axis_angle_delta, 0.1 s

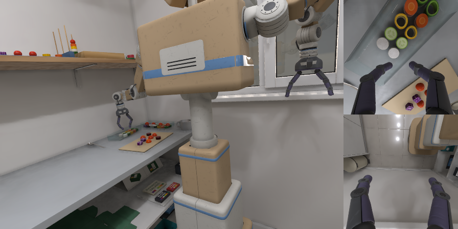R 248 -381 262, 0 0 -100, 0 100 0, 126, tips 0 -74 146, 0 74 147. L 148 714 80, 9 -4 -100, 84 -53 9, 37, tips 0 27 146, 0 -27 147. Base. Camera -714 -370 381, 79 59 -18, 58 -81 -12

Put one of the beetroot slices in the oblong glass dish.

right position: 0.0 0.0 0.0; rotation: 1.00 0.06 0.02 0.1
left position: 2.1 -5.7 0.1; rotation: 0.02 0.54 -0.84 2.3; gripper: 3.7; thumb: 0.0 -0.1 0.0; index: 0.0 0.0 0.0
base: 0.0 0.0 0.0
